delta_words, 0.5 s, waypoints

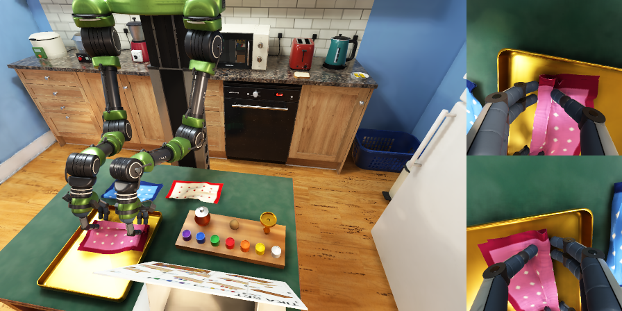R -491 709 494, 1 100 8, 21 -8 97, 20, tips 0 -19 146, 12 18 147, -12 17 147. L -335 709 472, 1 100 8, -7 8 -99, 19, tips 0 19 146, 12 -17 147, -12 -17 147. Base. Camera 1534, 0 63 78, 100 0 0

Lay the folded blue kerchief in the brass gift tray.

R right 4 up 5 away 23 tipaway 8 tipright 1 close 1t500500500i500500500m500500500 L right 3 up 5 away 23 tipaway 8 tipright 1 close 1t500499500i500500500m500500500 B500500500
